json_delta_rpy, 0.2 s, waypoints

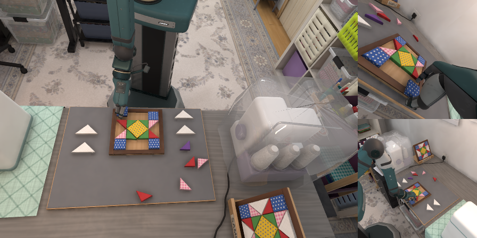R 475 42 44, 2 -8 -100, 98 18 1, 31, tips 15 15 125, 14 78 126, 7 44 72. Base. Camera 937 280 782, -56 -1 -83, -23 96 14

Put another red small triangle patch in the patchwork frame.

{"arm": {"position": {"x": 0.7, "y": -3.3, "z": 3.1}, "rotation": {"roll": 0.4, "pitch": -6.1, "yaw": -0.5}, "thumb": {"thumb_x": 0.0, "thumb_y": -0.1, "thumb_z": 0.0}, "index": {"index_x": 0.0, "index_y": -0.2, "index_z": 0.0}, "middle": {"middle_x": -0.7, "middle_y": 0.1, "middle_z": 1.5}}, "base": {"forward": 0.2, "left": 0.0, "turn_left": 0.0}}
